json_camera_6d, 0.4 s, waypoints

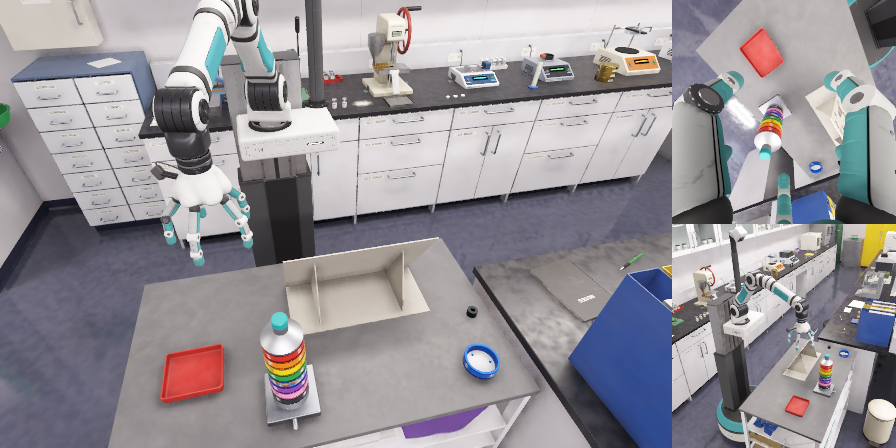R -249 16 768, 1 79 61, 97 -15 18, 145, tips 0 -81 146, 77 -25 146, 47 65 147, -47 65 147, -77 -25 147. Base. Camera 943, -1 -77 -64
{"arm": {"position": [-0.249, 0.016, 0.768], "rotation": [-0.238, -0.590, 0.772, 0.971, -0.151, 0.183], "gripper": 0.145, "thumb": [0.000, -0.081, 0.146], "index": [0.077, -0.025, 0.146], "middle": [0.047, 0.065, 0.147], "ring": [-0.047, 0.065, 0.147], "little": [-0.077, -0.025, 0.147]}, "base": [0.000, 0.000, 0.000]}

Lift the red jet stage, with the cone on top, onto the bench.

{"arm": {"position": [-0.147, 0.116, 0.730], "rotation": [-0.237, -0.584, 0.776, 0.971, -0.153, 0.182], "gripper": 0.145, "thumb": [0.000, -0.081, 0.146], "index": [0.077, -0.025, 0.147], "middle": [0.048, 0.065, 0.147], "ring": [-0.047, 0.065, 0.147], "little": [-0.077, -0.025, 0.147]}, "base": [0.000, 0.000, 0.000]}
